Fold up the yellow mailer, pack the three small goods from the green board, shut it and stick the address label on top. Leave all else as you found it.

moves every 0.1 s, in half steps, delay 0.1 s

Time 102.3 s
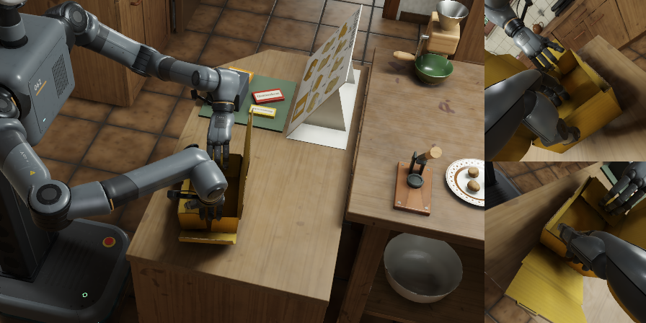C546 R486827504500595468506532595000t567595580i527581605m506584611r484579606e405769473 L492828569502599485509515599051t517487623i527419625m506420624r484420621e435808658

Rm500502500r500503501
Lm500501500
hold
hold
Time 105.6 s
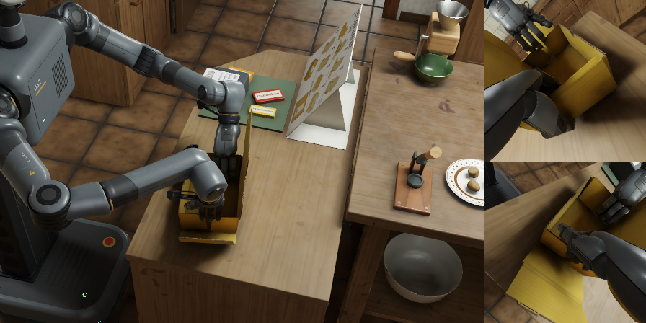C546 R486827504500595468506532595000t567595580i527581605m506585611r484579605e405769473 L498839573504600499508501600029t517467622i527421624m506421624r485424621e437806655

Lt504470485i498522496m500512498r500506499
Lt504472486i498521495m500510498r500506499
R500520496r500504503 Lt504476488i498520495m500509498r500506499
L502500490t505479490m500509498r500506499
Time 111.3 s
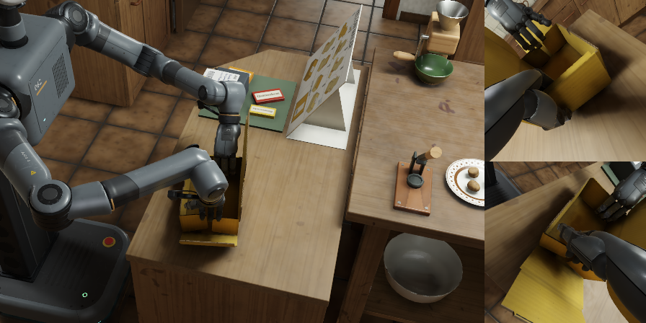C546 R486828504500595468506532594000t567595580i527581605m506585611r484579606e406769473 L498840573504600500508500600004t517454621i525432626m506433628r486434622e437806656

R499518497
hold
hold
R499496487496502505500e504486500
R495474481 Lt502489496m500504499
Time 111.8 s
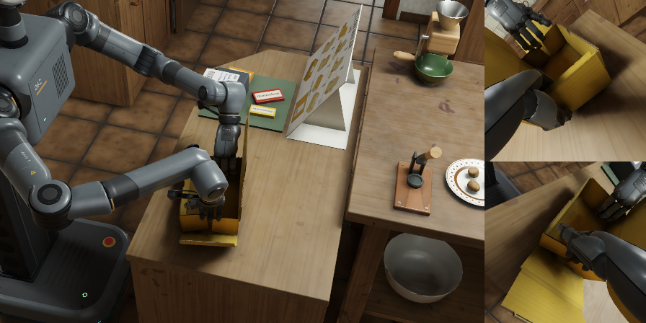C546 R486827504500595467506532594000t567595580i527581605m506585611r484579606e405769473 L498840573503600500509500600004t517454621i525432626m506434628r486434622e437806655

R491452485497502503500r500501500
R485444504i500499499r500498498 Lm500505499
R483464540503502497500r500497498 L499500502t501489495
R486488574511500494500
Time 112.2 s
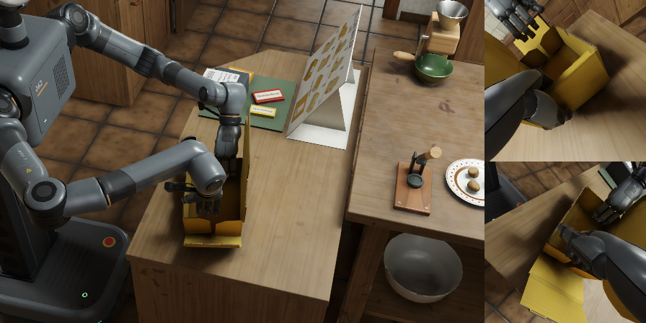C546 R484818503498594466507534594000t567595580i527581605m506585611r484581606e404764471 L498840573503600500509500600005t518454622i525432627m506433628r486434622e437806655

R488502588514500493500
R490502589514500493500
R487502590516500494500e503508503
R487502590516502494500
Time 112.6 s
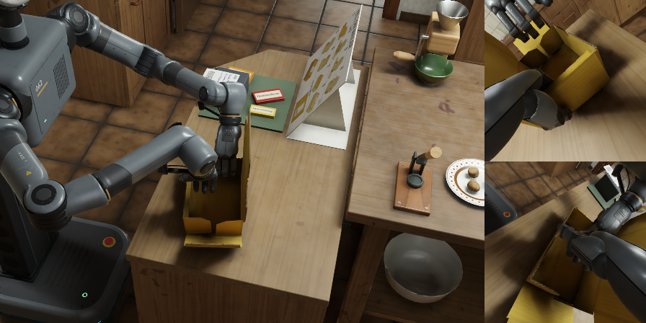C546 R482818523503597476509524597000t567595580i527581605m506585611r484579606e403766471 L498840573503600499508500600005t518454622i525431627m506433628r486434622e437806655

R487502590514502493500
R488504588514500493500
R491508587516500494500
R495514587516500494500
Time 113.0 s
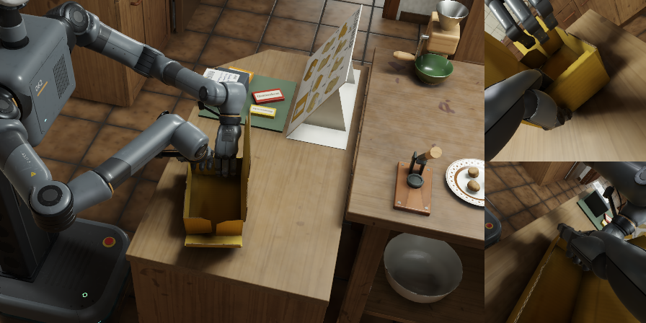C546 R479818543507599486511513599000t567595580i527581605m506585611r484579606e405769473 L498840573503600499508500600005t518453621i525431627m506433628r486434622e437806655

R505522574514500493500
R510526557509500493500
R507518529506500496500
R502506510
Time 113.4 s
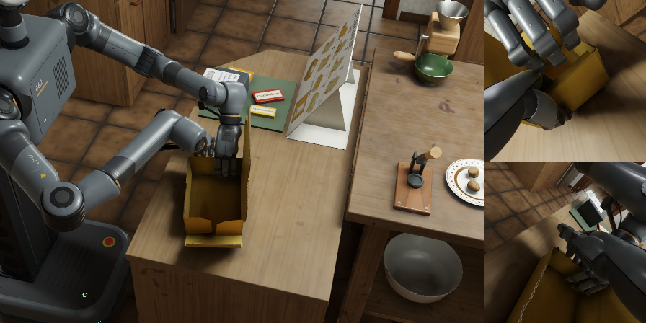C546 R480823558511599495511504599000t567595580i527581605m506585611r484579606e409775478 L498840573503600499508500600005t518453621i525431627m506433628r486434622e437806655

hold
hold
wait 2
L497498501
R498498499 L496498500
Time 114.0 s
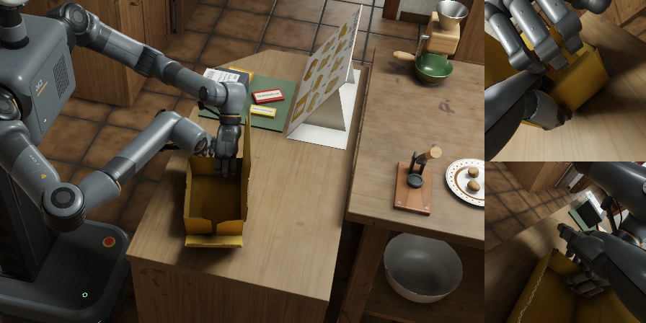C546 R481823558512599496511503599000t567595580i527581605m506585611r484579606e409776478 L498840573503600499508500600005t518453621i525431627m506433628r486434622e437806655

hold
hold
hold
Lt499506502i500501500m500501500r500499500
Lt498510503i500501500m500501500r500499500
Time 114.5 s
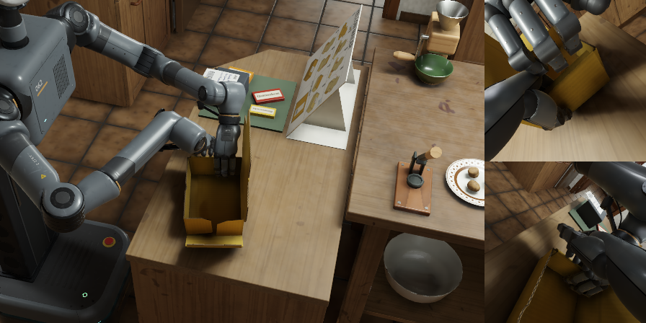C546 R480823558512599496511503599000t567595580i527581605m506585611r484579606e409775478 L498840573503600499508500600005t518453621i525431627m506433628r486434622e437806656

Rr500499500 Lt498511503i500501500m500501500r500501500
Li500500499r500501500
Lt499500500m500500499
Lt501493498
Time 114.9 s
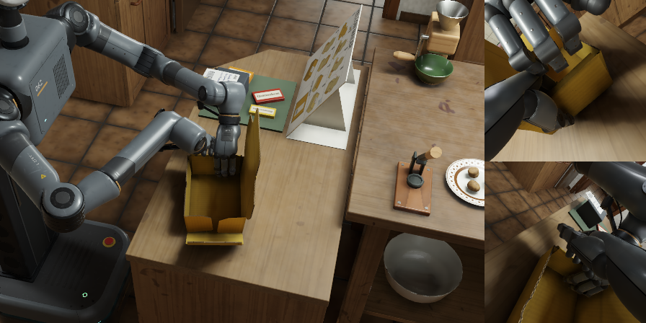C546 R480823558512599496511503599000t567595580i527581605m506585611r484579606e409775478 L498840573503600500508500600015t516464625i525432627m506433628r486434622e437806656

Lt502491498i500500501
Lt502491498m500500501
Lt502491498
Lt502491498m500501500
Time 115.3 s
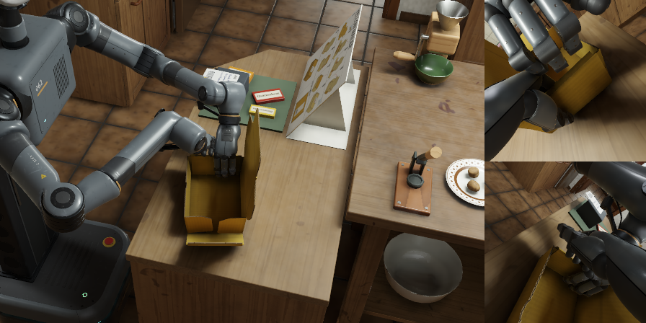C546 R480823558512599496511503599000t567595580i527581605m506585611r484579606e409775478 L498840573503600500508500600012t516460624i526430627m506432628r486435622e437806656

Lt501494498
Lt500498499
hold
R501502498r500501500
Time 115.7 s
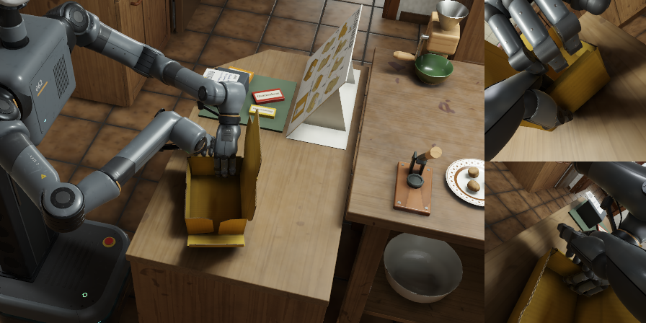C546 R480823558512599496511503599000t567595580i527581605m506585611r484579606e409775478 L498840573503600500508500600009t517457623i526430627m506432628r486434622e437806656

R502512496500492500500
R502524494500484500500 Lt500499500
R500526496499488502500 Lt500500499
R499522497 Lt499502500
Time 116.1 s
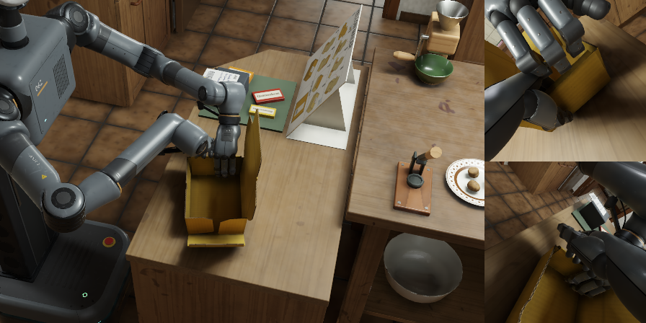C546 R481826557512599496505503600000t567595580i527581605m506585611r484579606e409776479 L498840573503600500508500600010t517458623i526430627m506432628r486434622e437806656

R498526495
R499532493 L502502501t500499499
R498536490m500501502 L502506501
R498540490m500501503r500499500 Lt501498500
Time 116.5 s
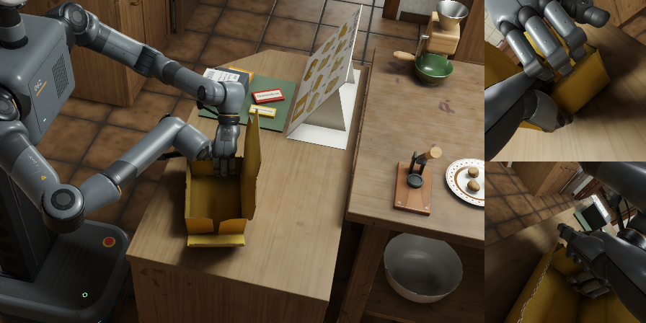C546 R481827557514599498504501600000t567595580i527581605m506584609r484579606e409778479 L497839573503600500508500600012t516460623i526430627m506432628r486435622e437806656

R498544490m500501504e501502503 L503506499t500498500
R498548488m500500505 L504506500t501496500
R498550488m500500506 L504508500t501495499
R498554488m500499507 Lt501494499
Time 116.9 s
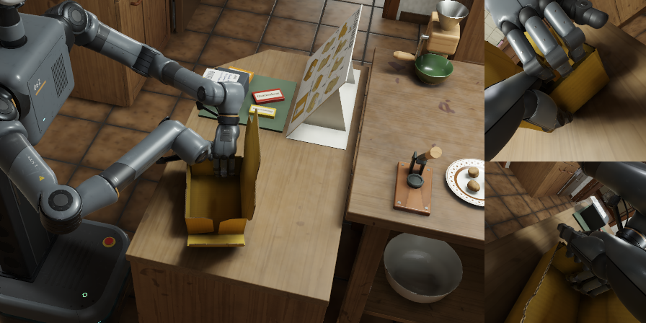C546 R481828556515599501503498600000t567595580i527581605m506585607r484579606e408778478 L497840573504600500508500600010t516458623i525431627m506433628r486435622e437806655

Lt501495498
R507504499499500502500i500499500m500497508r500497499 L507506499t501497499
Lt500501500
Rm500497505
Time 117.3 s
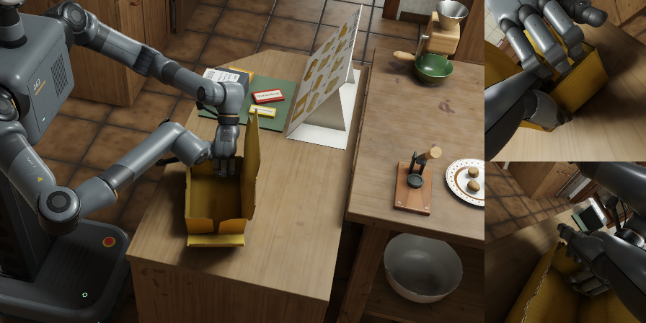C546 R481828556516599505503495600000t567595580i527581605m506585611r484579605e407779477 L497840573503600500508500600008t517457623i525431627m506433628r486435622e437806655

Rm500499502 Lt499503500
hold
R503510499m500500501 Lt500498499
R499500497m500501500
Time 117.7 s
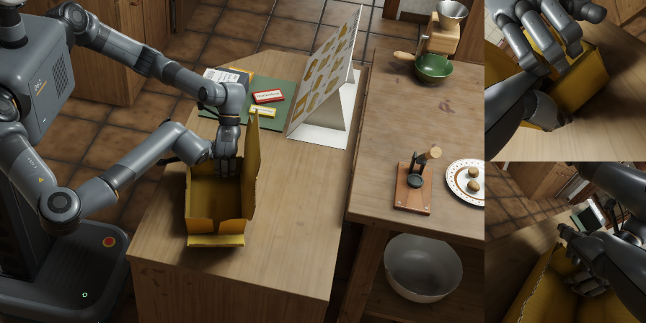C546 R482827557516599504503495600000t567595580i527580605m506582614r484577605e407779478 L498840573503600500508500600011t516460623i525431627m506433628r486435622e437806655

R498486495m500501499
R490470489487502505500 Lt501497500
R481458479482504507500m500500497 Lt501495499
R477442462492508508500r500501500 L501502507500506500500t501494499
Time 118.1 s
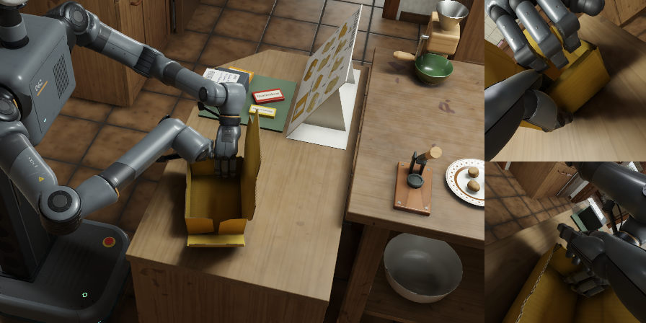C546 R481824555514599500503500600000t567595580i527580605m506583613r484577605e408776477 L498840573503600499508500600010t517459623i525431627m506433627r486435622e437806655

R481428444507512505500 L503502514500512500500t501493498
R486436422512514503500e447466456 L504504517500514500500t501496499m500501500
R490456407512514503500 L506504518503516499500t500501500
R498476399512514503500 L505504519503516499500
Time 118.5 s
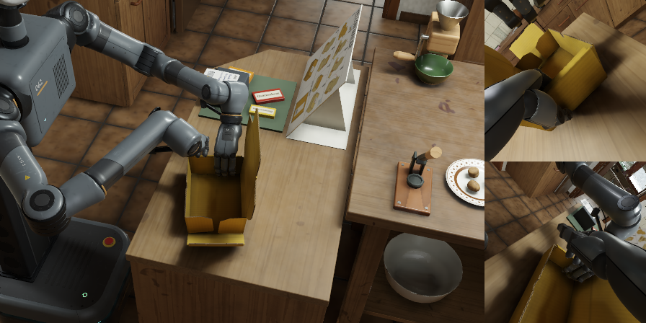C546 R476810543511599499511500599000t567595580i527580605m506583611r484577605e400769469 L498840575503600498515501599007t517454622i526430627m506432628r486435622e437805656

R504490395512514503500 L505504519500516500500
R505494393512514503500 L505504519502516501500t499503500
R503494401511514505500 L506504518502514501500t499504500
R501496437507508503500 Lm500499500
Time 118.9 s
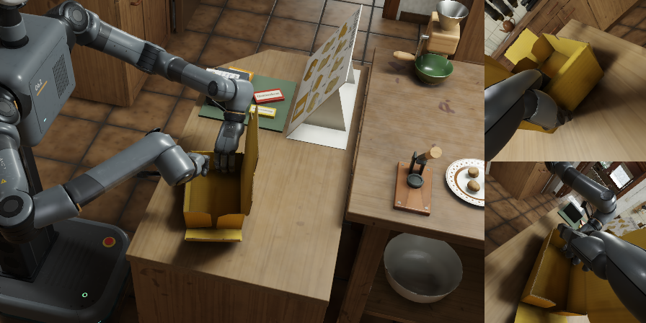C546 R476807521510599507522491597000t567595580i527580605m506583611r484577605e388766463 L499840578503600499527500596008t517456623i526429627m506434628r486435622e439803656

Re491494496 Lt500500501
L500504504500502500500
Lt500498500m500501500
Lm500501500
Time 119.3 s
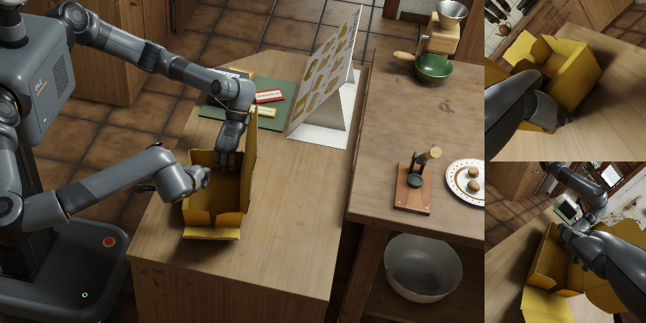C546 R476806513509599510525488596000t567595580i527580605m506583611r484577605e385765461 L499840580503600498531501595011t517459623i526429627m506433627r486435622e439803656

hold
Li500501500
hold
R501500503
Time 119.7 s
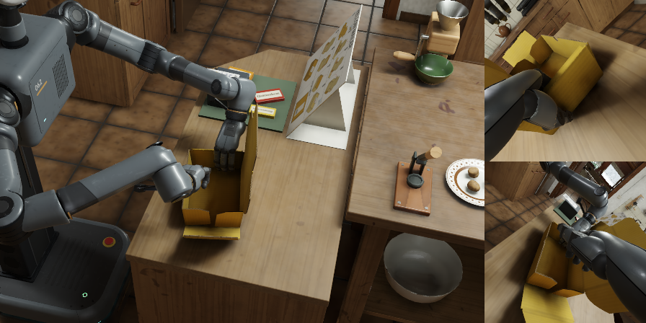C546 R476806513509599510525488596000t567595580i527580605m506583611r484577605e385765461 L499840580503600498531501595009t517457623i526430627m506434627r486435622e439803656

hold
hold
hold
Rt502497501i500501502m500501500
Rt511480513i500506511m500504503r500502502
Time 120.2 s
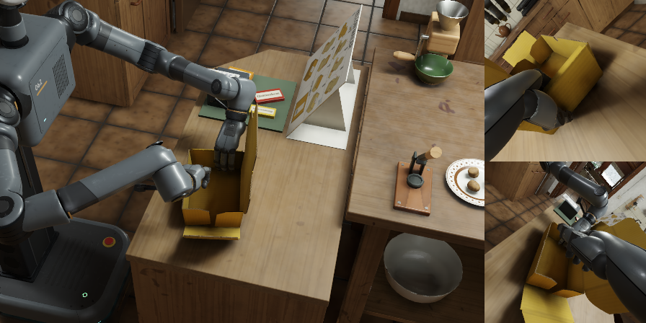C546 R476806513509599510525488596000t567595580i527580605m506583611r484577605e385765462 L499840580503600498531501595009t517457623i526429627m506434627r486435622e439803656

Rt507449531i501515518m500509507r499508509
Rt480422541i501520515m500514510r499518514
Rt446415530m500519510r498524512
Rt449441513r499516507 Lm500499500
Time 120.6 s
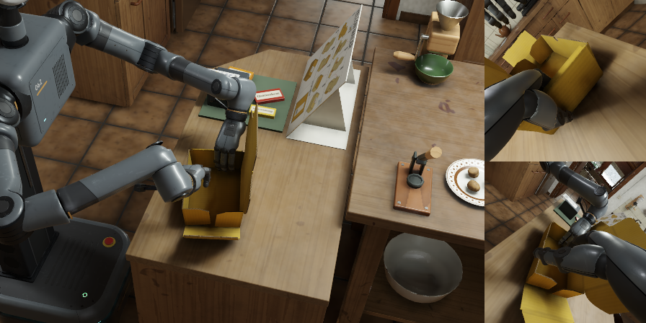C546 R476806513509599510525488596049t565533618i529600624m506596620r483592617e385765462 L499840580503600498531501595009t517457623i526429627m506434627r486435622e439803656

Rt469468499i500504500
Rt487488497r500504500 Lm500501500
Rt492495498m500501500
Li500501500
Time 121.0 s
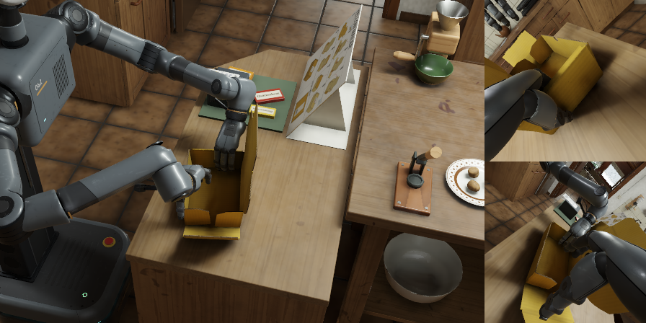C546 R476806513509599510525488596096t521488622i529606623m506607625r482605621e385765462 L499840580503600498531501595009t517457623i526429627m506434627r486435622e439803656

Rr500501500 Lt501498499i500498500
hold
Lt501498499
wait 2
Lt500500499
Lt500501499
hold
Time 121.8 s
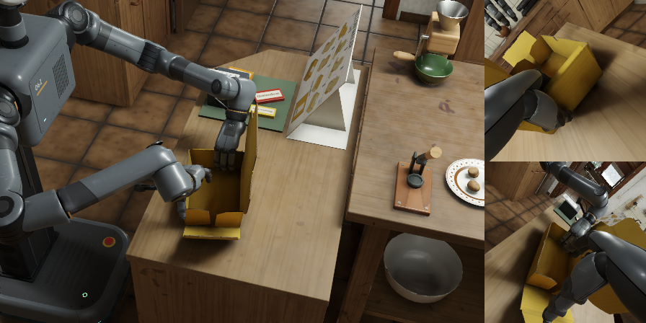C546 R476806513509599510525488596096t517487622i529606623m506607625r482607621e385765462 L499840580503600498531501595008t517456622i526428627m506434627r486435622e439803656

Lt500498499m500500501
hold
Lt500497500
Lt501496500i500499500m500501500
Lt501495499
L500504500t501493498
Lt501494498m500501500
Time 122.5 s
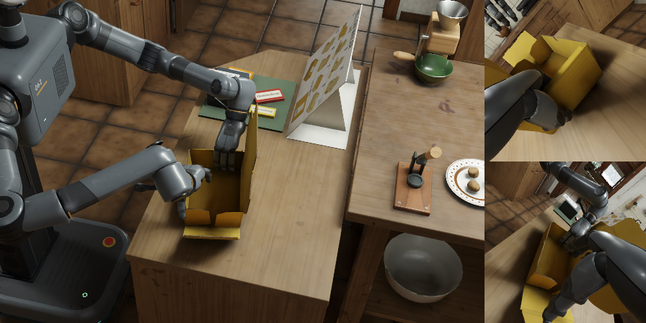C546 R476806513509599510525488596096t517487622i529606623m506607625r482607621e385765462 L499840580503600498531501595007t518454622i526427627m506434628r486435622e439803656

Lt501496499
Lt500499499
hold
hold
hold
hold
hold
hold
hold
Lt500497499
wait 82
R514510456512496498500t500508502i499492501m500495500r500495500
R530518410522492499500t500514502i499486501m500490500r501490500
R536522391527490498500t500514501i499486500m500488500r501488500
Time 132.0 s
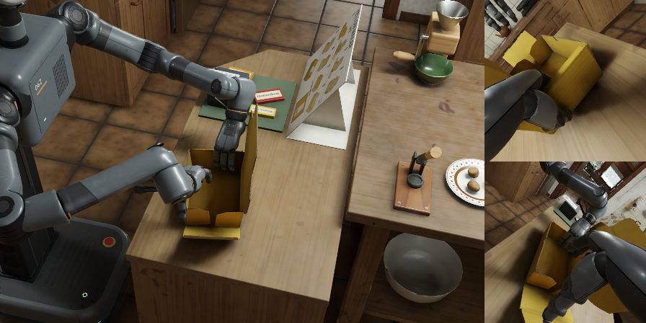C546 R477806510509599513524485596096t517488622i529603624m506606625r482606621e386766462 L499840580503600498531501595008t517455621i526427627m506434628r486435622e439803656

R536524396527490498500i499488500m500488500r501488500
R531530409522492499500i499488500m500488500r501488500
R527538422518494499500i499494500m500488500r501488500
R517560440511496500500t499503498i500495500m500490500r500495500
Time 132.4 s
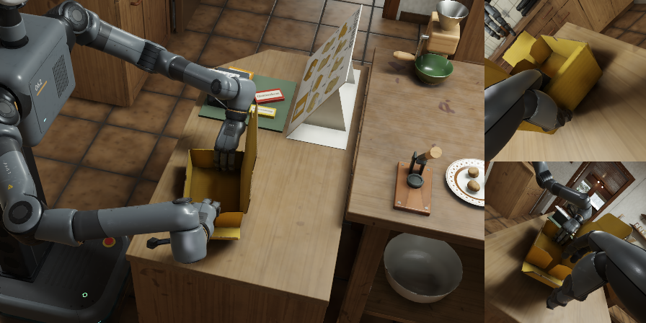C546 R484812488509594533517466593067t517504625i527585625m506590625r484590621e395773467 L499840580503600498531501595008t517455621i526427627m506434628r486435622e439803656

R509584458504498500500t499509500m500495500r500495500
R507566494498498499500t500503500m500499500r500496500
R507516535496498500500t500506500i500495500m500499500e492504494
R504484556493496501500i500499500
